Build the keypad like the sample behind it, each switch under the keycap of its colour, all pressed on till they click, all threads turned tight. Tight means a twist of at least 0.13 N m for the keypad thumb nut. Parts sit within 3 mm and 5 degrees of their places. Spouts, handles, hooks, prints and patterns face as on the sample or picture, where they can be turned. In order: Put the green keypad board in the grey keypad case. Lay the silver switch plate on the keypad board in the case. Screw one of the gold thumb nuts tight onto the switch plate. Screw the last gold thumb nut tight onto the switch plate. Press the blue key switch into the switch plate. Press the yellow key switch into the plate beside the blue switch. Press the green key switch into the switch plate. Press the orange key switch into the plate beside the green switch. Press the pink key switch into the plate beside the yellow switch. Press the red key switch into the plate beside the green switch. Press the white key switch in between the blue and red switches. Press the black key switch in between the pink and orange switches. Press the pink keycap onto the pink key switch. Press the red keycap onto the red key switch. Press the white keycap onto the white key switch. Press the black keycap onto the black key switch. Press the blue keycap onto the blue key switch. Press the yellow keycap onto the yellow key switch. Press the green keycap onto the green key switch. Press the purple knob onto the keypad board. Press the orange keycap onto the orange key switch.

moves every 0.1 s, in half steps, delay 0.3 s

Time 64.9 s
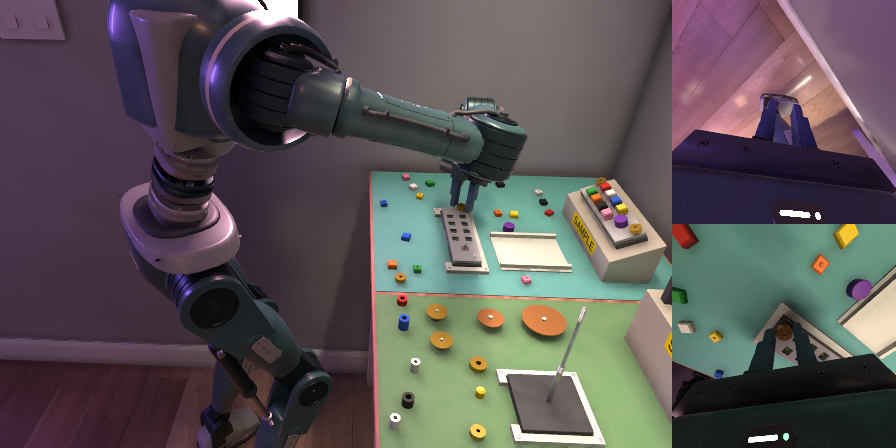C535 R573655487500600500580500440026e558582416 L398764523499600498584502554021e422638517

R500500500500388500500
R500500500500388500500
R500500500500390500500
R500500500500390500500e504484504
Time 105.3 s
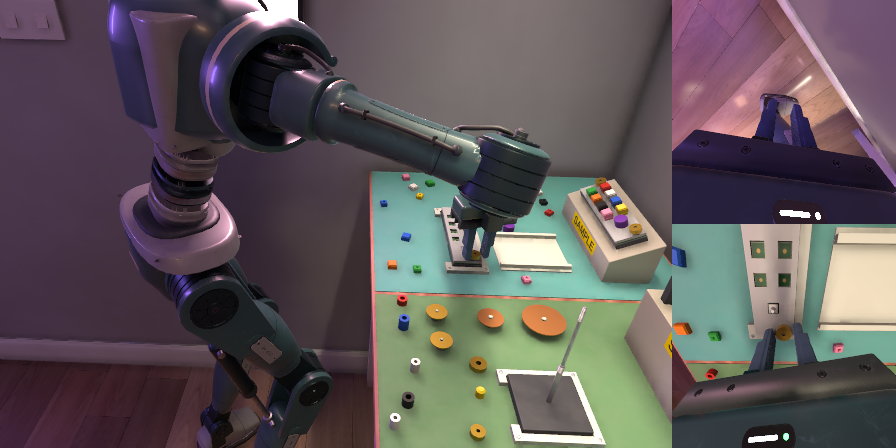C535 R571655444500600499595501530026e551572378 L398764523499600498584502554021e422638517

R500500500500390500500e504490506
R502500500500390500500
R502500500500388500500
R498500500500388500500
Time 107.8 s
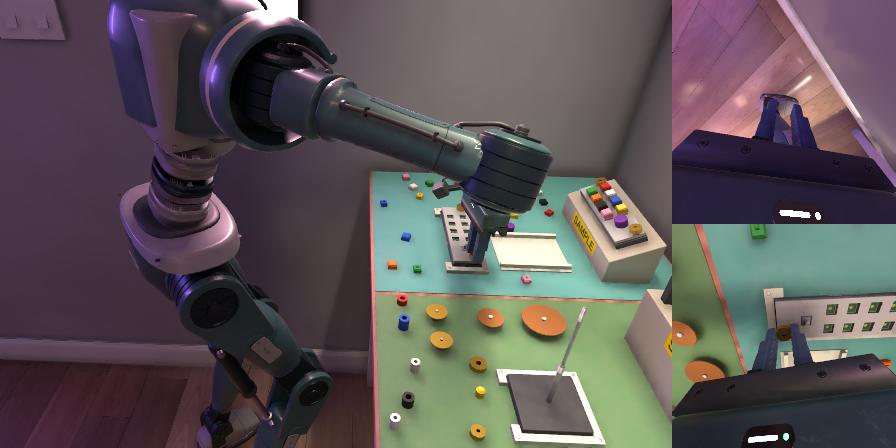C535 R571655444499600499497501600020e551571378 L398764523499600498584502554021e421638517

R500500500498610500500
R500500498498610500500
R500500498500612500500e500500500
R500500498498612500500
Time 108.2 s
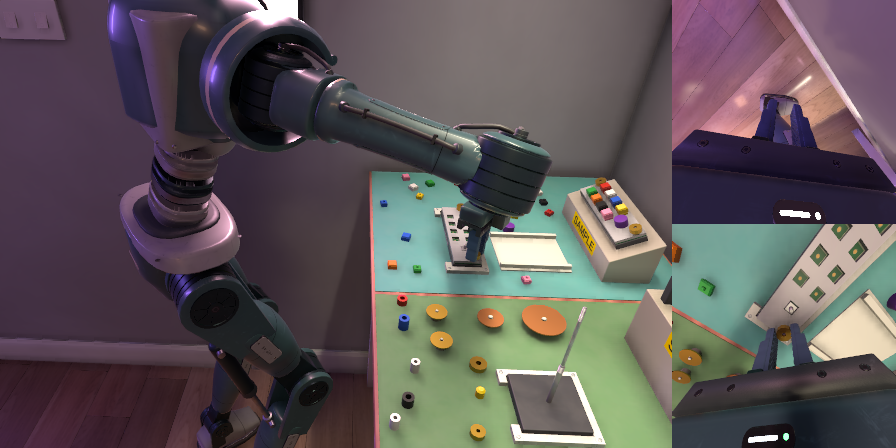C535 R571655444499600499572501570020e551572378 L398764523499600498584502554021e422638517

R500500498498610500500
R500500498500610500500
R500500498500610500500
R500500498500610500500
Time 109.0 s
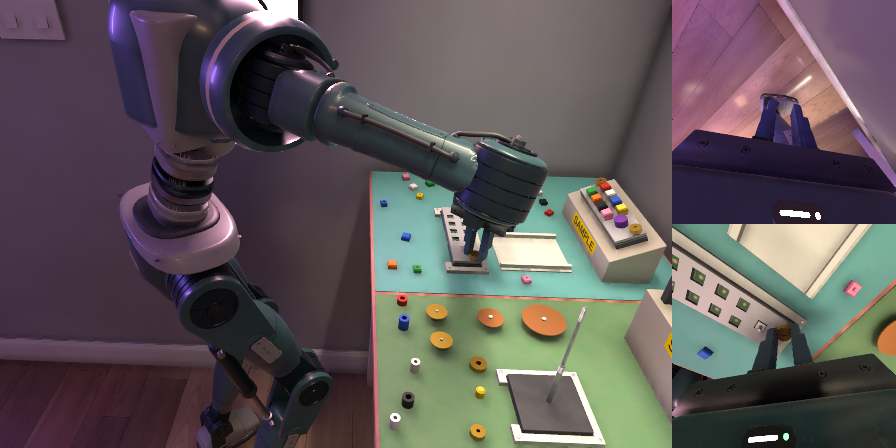C535 R571655444500600500563499422020e550574377 L398764523499600498584502554021e422638517

R500500500500610500500
R500500500500610500500e500500500
R500500500500612500500
R500500500500610500500
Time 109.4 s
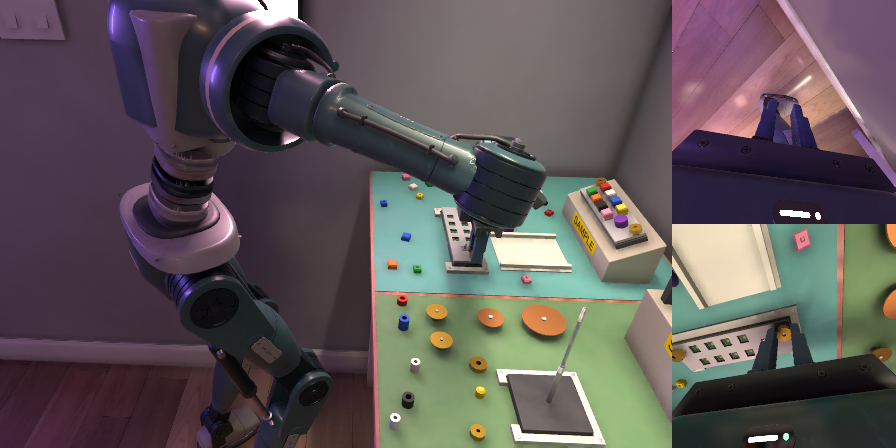C535 R571655444500600499485499401020e550575377 L398764523499600498584502554021e422638517

R500500500500610500500
R500500500500610500500
R500500500500604500510
R500500500500566500506
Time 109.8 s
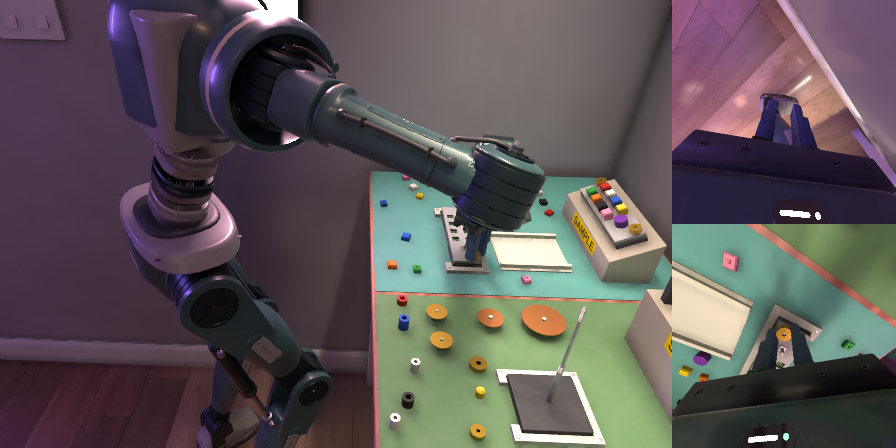C535 R571655444500600499417500444020e549576377 L398764523499600498584502554021e422638517

R500500500500524500500
hold
R500500500500492500500e504492504
R500500500500454502500
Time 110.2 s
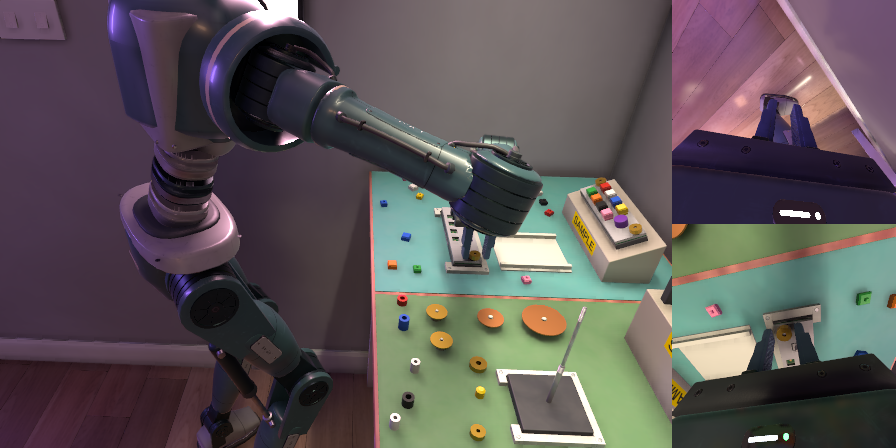C535 R571655444500600499400500501026e549577376 L398764523499600498584502554021e422638517

R500500500500412502500
R498500500500392500500
R500500500500388500500
R500500500500388500500
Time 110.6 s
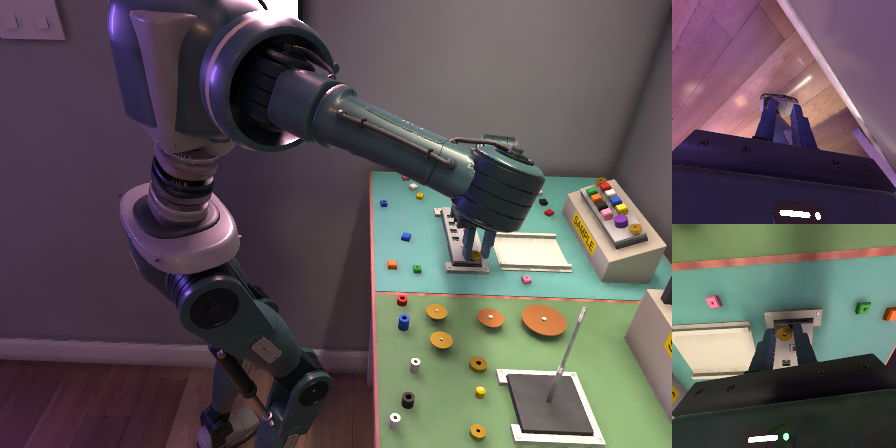C535 R571655444500600499402499479026e549576377 L398764523499600498584502554021e422638517

R500500500500390500500e504490504
R500500500502390500500
R500498502502388500500
R500500500500388500500
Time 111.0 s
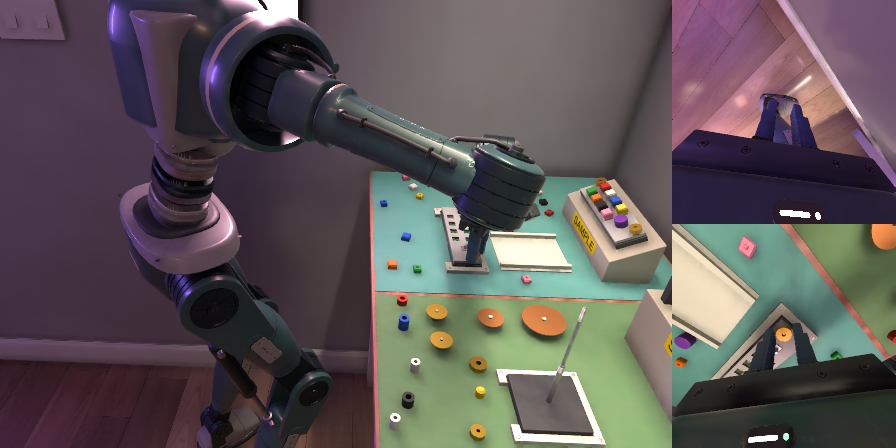C535 R571655444500600498450499413026e549576377 L398764523499600498584502554021e422638517

R500500500500388500500
R500500500500390500500
R500500500500388500500e504490504
R500500500500390500500
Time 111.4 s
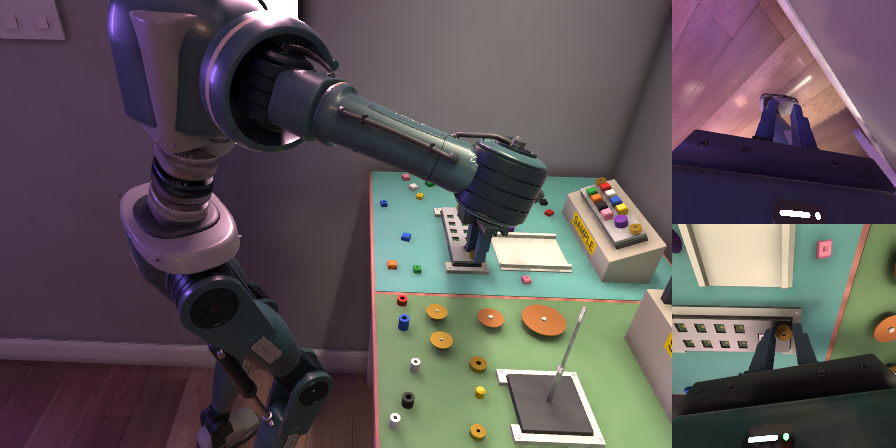C535 R571655444500600499540499408026e550574377 L398764523499600498584502554021e422638517

R500500500500390500500
R500500500500390502500
R500500500500390502500
R500500500502388500500
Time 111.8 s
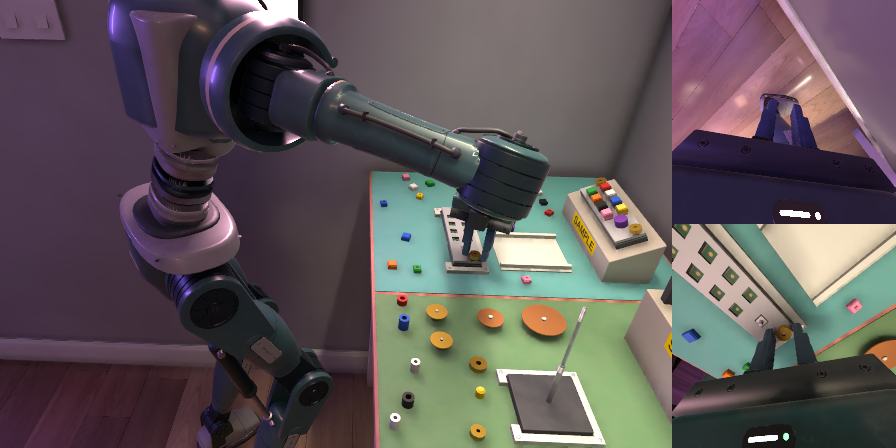C535 R571655444500600499591499459026e550573378 L398764523499600498584502554021e422638517

R500500500502390500500
R500498500500390500500e504488504
R500500500500390500500
R500500500500390500500
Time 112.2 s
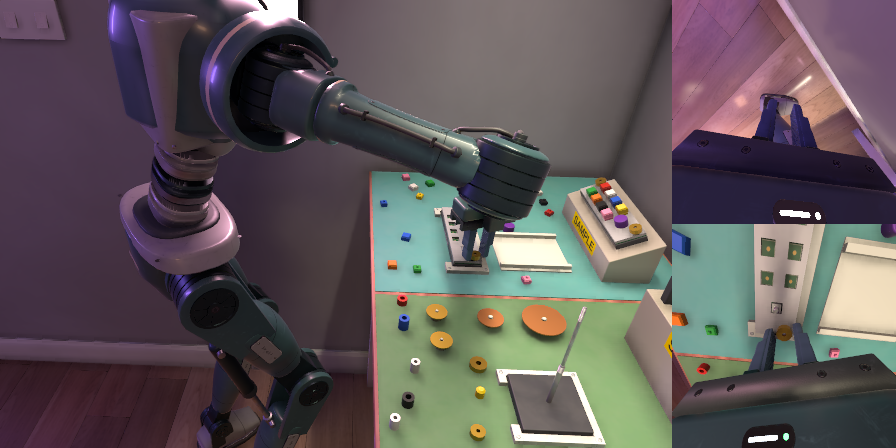C535 R571655444500600499592501539026e550573378 L398764523499600498584502554021e422638517

R500500500500390500500
R500500500500390500500
R500500500500390500500
R500500500500388500500
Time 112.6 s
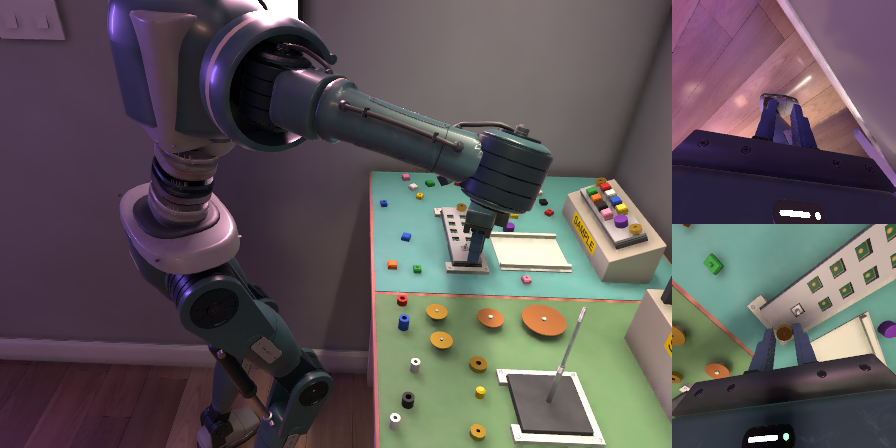C535 R571655444500600499533501594026e551571378 L398764523499600498584502554021e422638517

R500500500500388500500e504490506
R500500500500390500500
R500500500500398502500
R500500500500434502500
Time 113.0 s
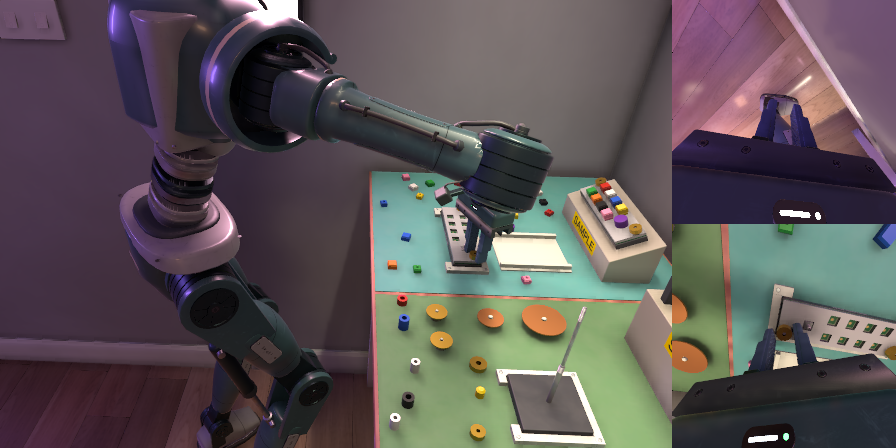C535 R571655444500600499452501588026e551571378 L398764523499600498584502554021e422638517

R500500500500476500500
hold
R500500500500500500484
hold
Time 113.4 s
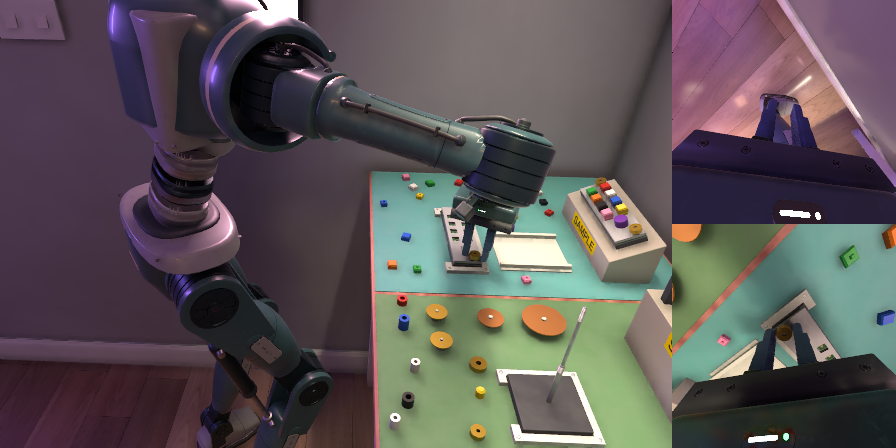C535 R571655444499600499411500546026e552569379 L398764523499600498584502554021e422638517

hold
hold
hold
hold
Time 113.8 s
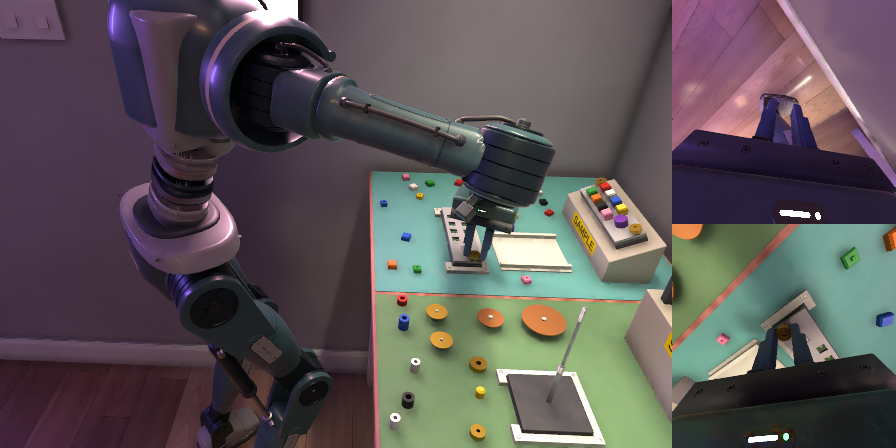C535 R571655444499600499411500545020e552569379 L398764523499600498584502554021e422638517

R500500500500546500500
R500500500500590500500
R500500500500604500500
R500500500500606500500
R500500500498608500500e500500500
R500500500498606500500
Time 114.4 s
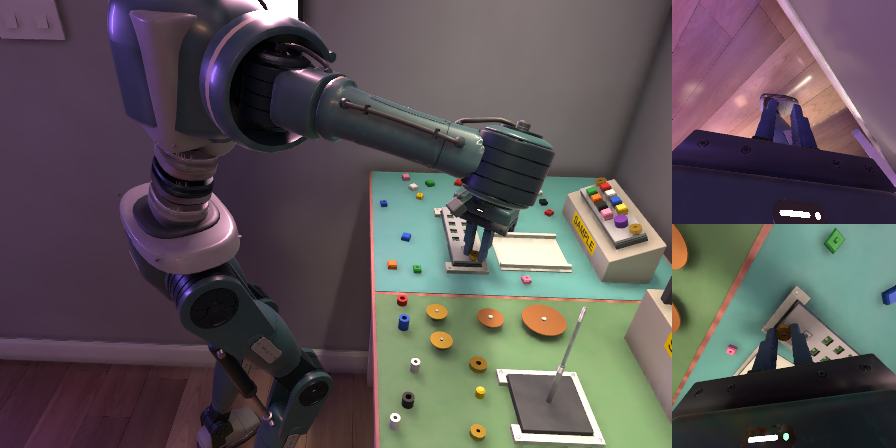C535 R571655444499600499431500572020e551570379 L398764523499600498584502554021e422638517

R500500500498608500500
R500500500498608500500
R500500500498606500500
R500500500498608500500e500502500
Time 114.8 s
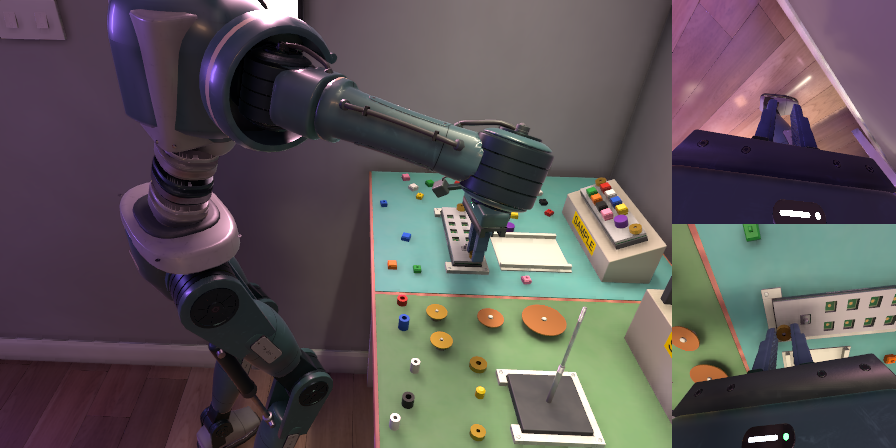C535 R571655444499600499502501600020e551571378 L398764523499600498584502554021e421638517

R500500500498606500500
R500500500498606500500
R500500498500608500500
R500500498500608500500e500500500
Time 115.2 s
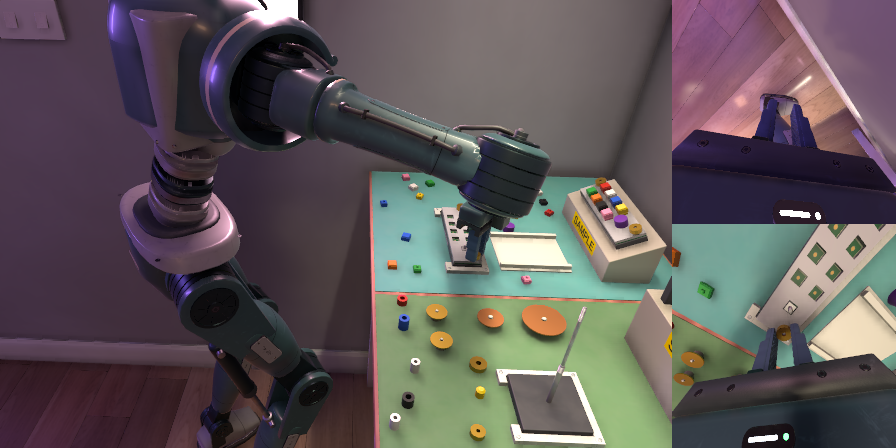C535 R571655444500600499574501567020e551572378 L398764523499600498584502554021e422638517

R500500498500608500500
R500500500498608500500
R500500500500608500500
R500500500500610500500
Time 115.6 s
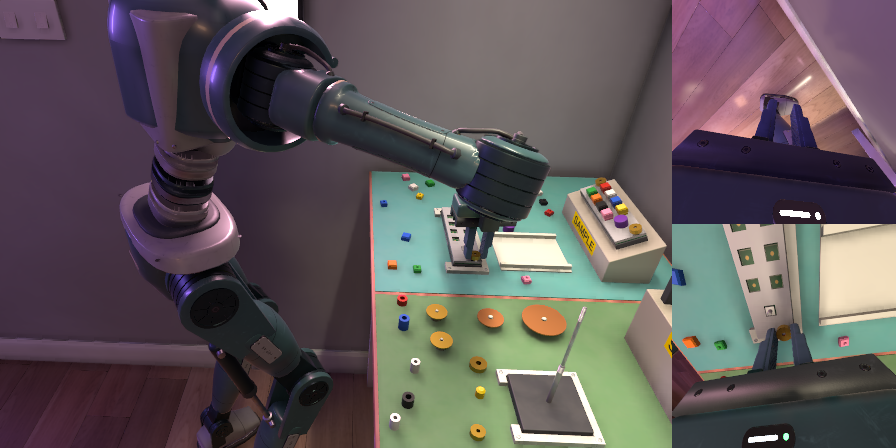C535 R571655444500600500600500494020e550573377 L398764523499600498584502554021e422638517

R500500500500610500500
R500500500500608500500e500500500
R500500500500610500500
R500500500500610500500
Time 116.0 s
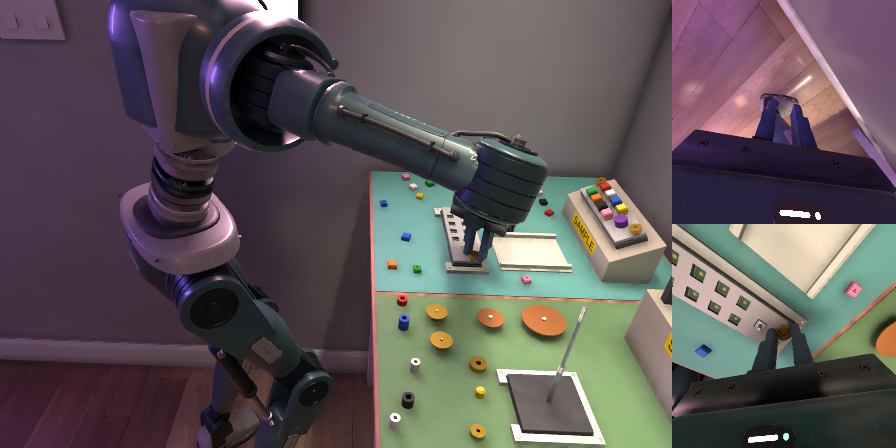C535 R571655444500600499565499424020e550574377 L398764523499600498584502554021e422638517

R500500500500608500500
R502500500500602500500
R500500500498564500500
R500500500
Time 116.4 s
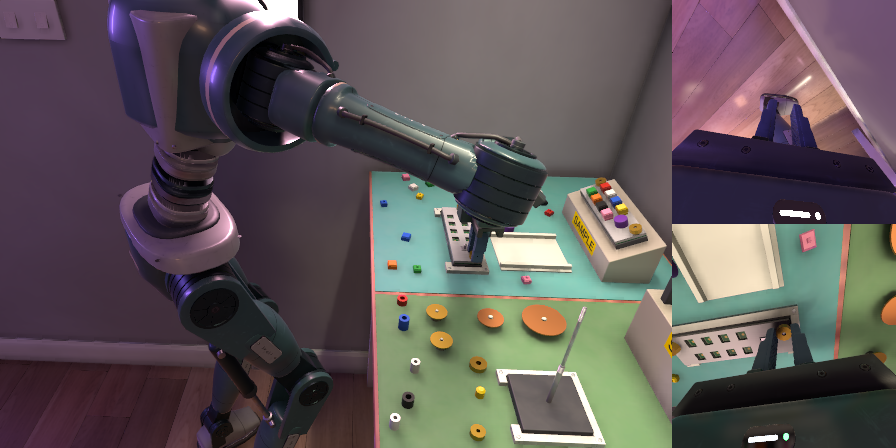C535 R571655444500600499492499400020e550575377 L398764523499600498584502554021e422638517

hold
hold
R500500500500532500500
R500500500500556500500e500496498
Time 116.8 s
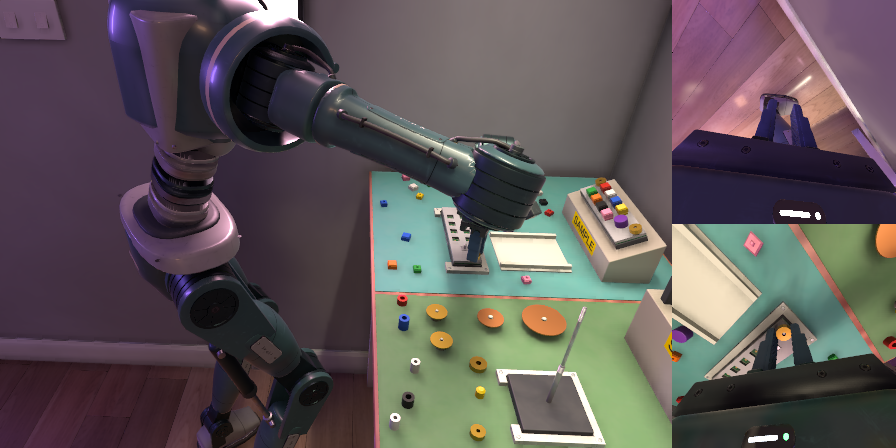C535 R571655444500600498447499415020e549576377 L398764523499600498584502554021e422638517

R500500500500540500500
R500500500500514500500
hold
hold
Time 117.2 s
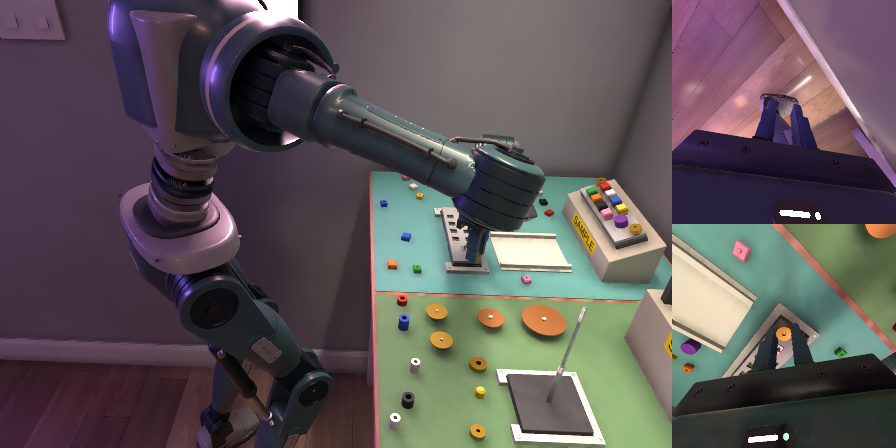C535 R571655444500600499431499428020e549576377 L398764523499600498584502554021e422638517

R500500500500500500510
R500500500500500500507
hold
hold
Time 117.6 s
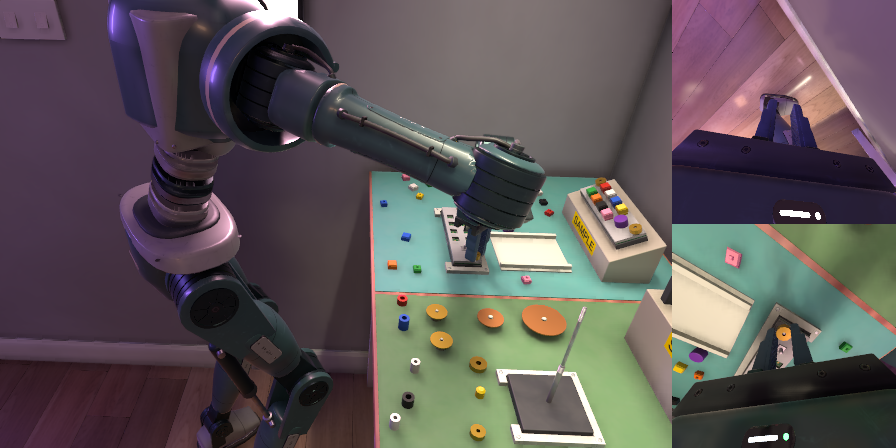C535 R571655444500600499426499432020e550576377 L398764523499600498584502554021e422638517

R500500500500478500500
R500500500500436500500
R500500500500406500500
R500500500500398500500
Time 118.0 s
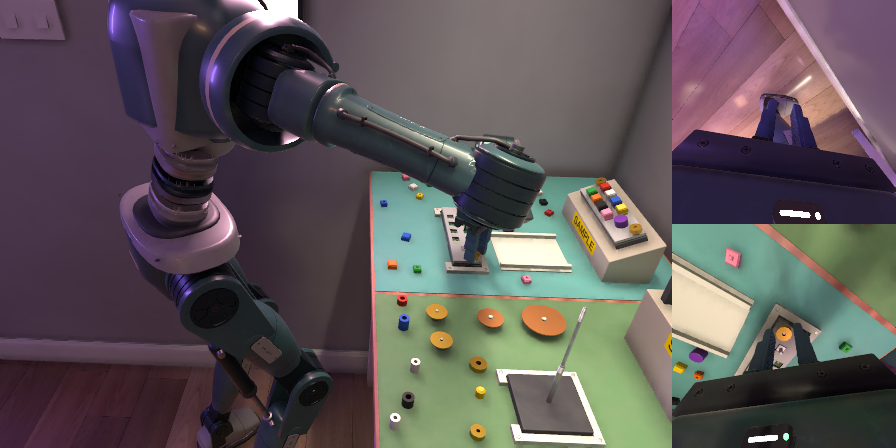C535 R571655444500600499426499432027e550576377 L398764523499600498584502554021e422638517

R500500500500398500500
R500500500500394502500e502492500
R500500500500394502500
R500500500502398500500
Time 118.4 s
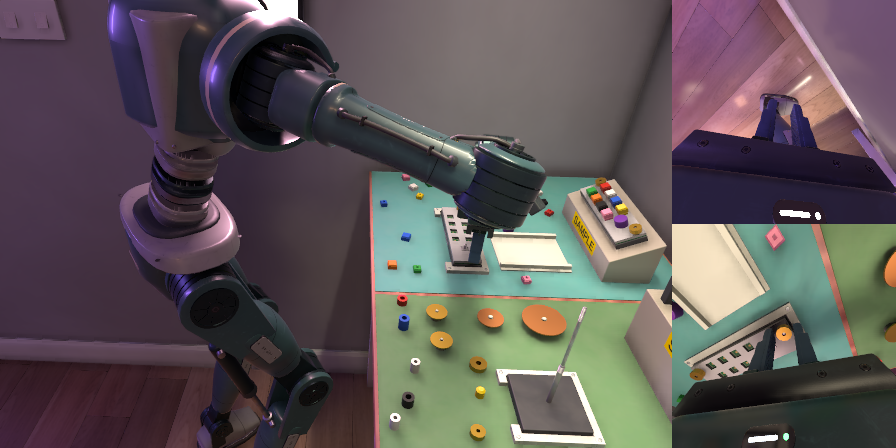C535 R571655444500600499477499403027e550575377 L398764523499600498584502554021e422638517

R500500500502398500500
R500500500500396500500e504490504
R500500500500396500500
R500500500500396500500
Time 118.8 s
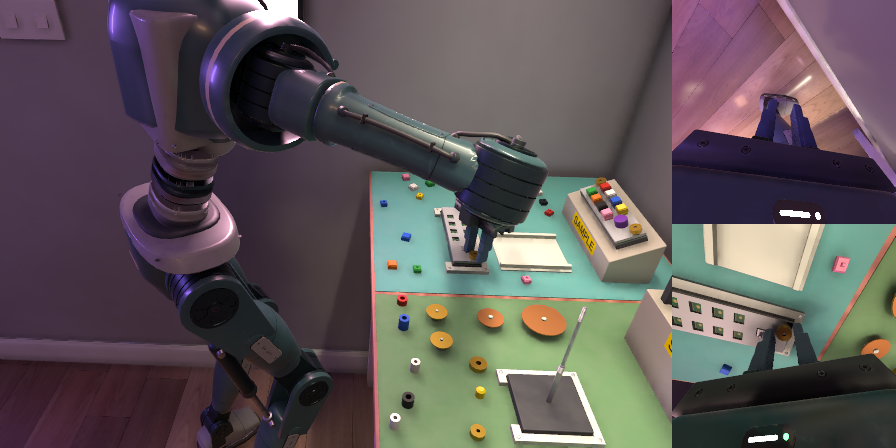C535 R571655444500600499553499415027e550574377 L398764523499600498584502554021e422638517

R500500498500396500500
R500500500500396500500
R500488500500420500500
R500468502500462500500
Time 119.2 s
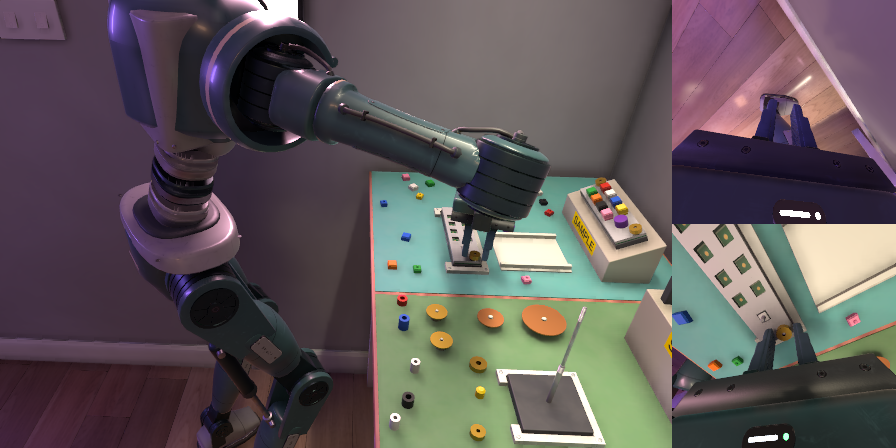C535 R571655444500600499597500477027e550573378 L398764523499600498584502554021e422638517

R488456516
R467456545500504500500
R450468572500508500500e523496545
R440484582500508500500e528502563
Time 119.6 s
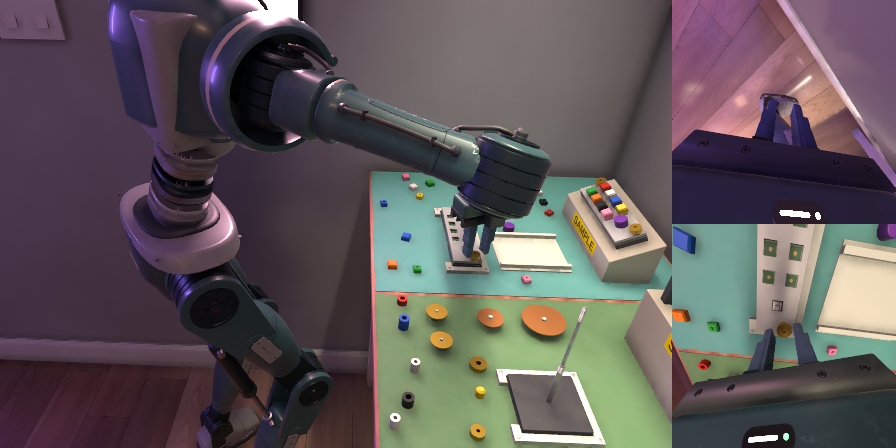C535 R571652444500600499595500532027e550572377 L398764523499600498584502554021e422638517

R438496584500508502500e526512573
R437500586500508502500e524512579
R437502586500508500500
R437500586500508500500
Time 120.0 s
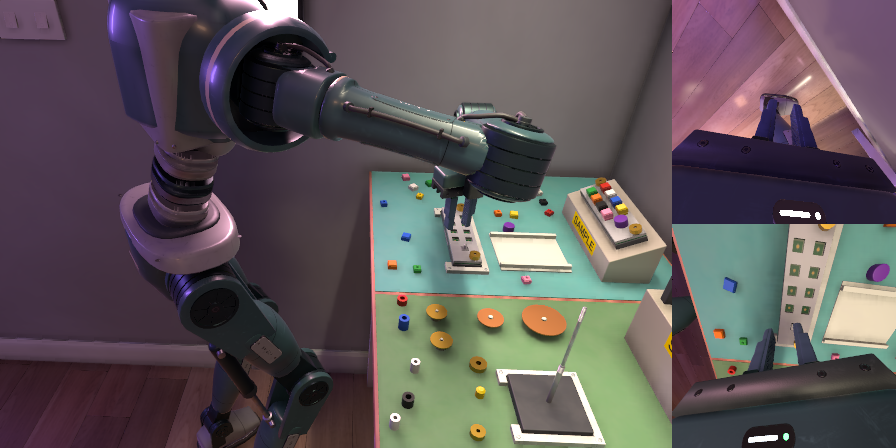C535 R561645457500600499596500529027e554571386 L398764523499600498584502554021e422638517

R439500586502508500500
R440502584502508500500
R440510582500506500500
R444526578500506500500
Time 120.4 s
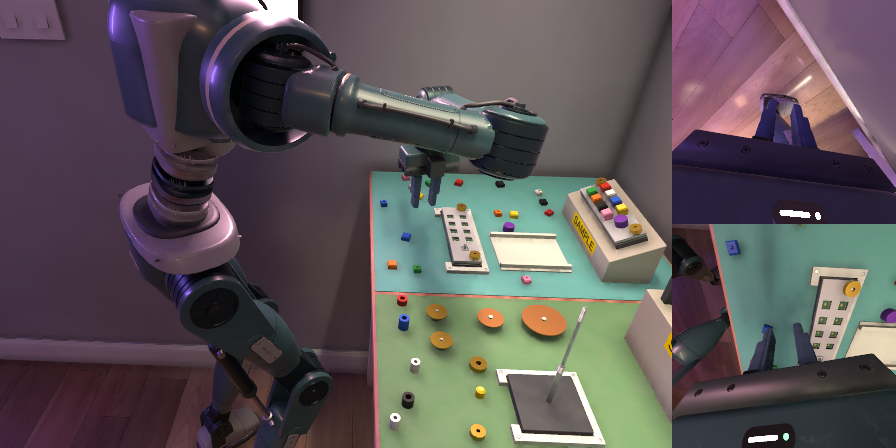C535 R548645476500600499597500523027e559574405 L398764523499600498584502554021e422638517

R458538557500508500500
R477544531502508500500
R492534510502506500500
hold
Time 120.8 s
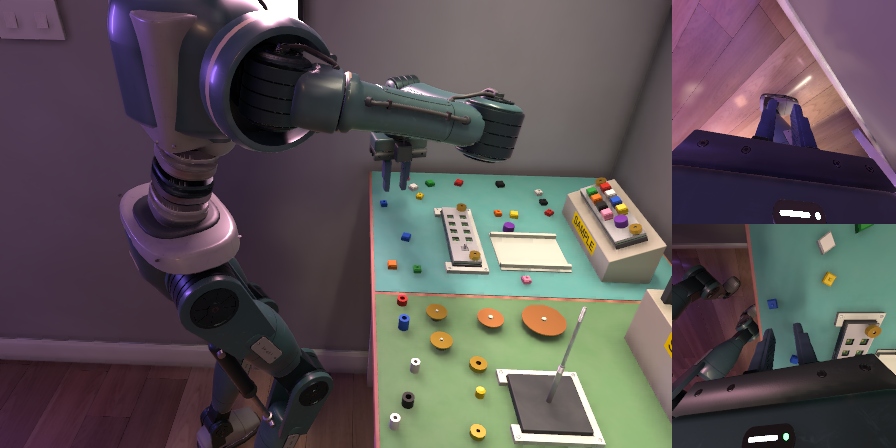C535 R535647494500600499598500517027e558579425 L398764523499600498584502554021e422638517

R500502500
hold
hold
R500512500
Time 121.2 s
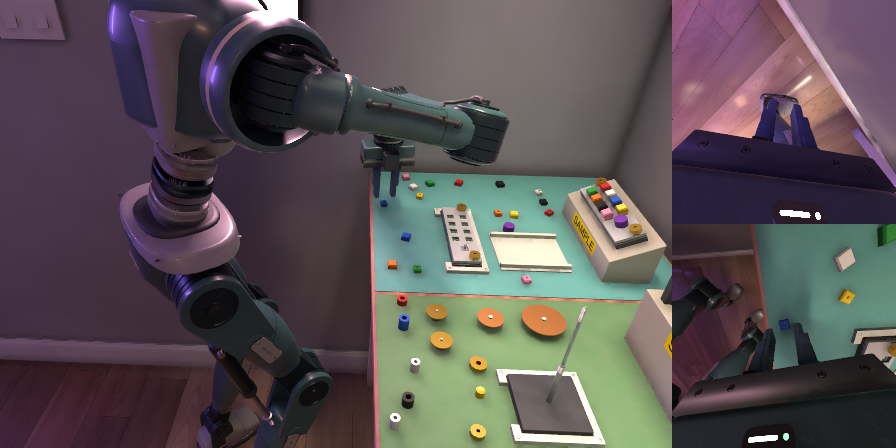C535 R532654498500600499599500513027e556583430 L398764523499600498584502554021e422638517

R500524500
R500526500
R500518502
R500510500
R500506500
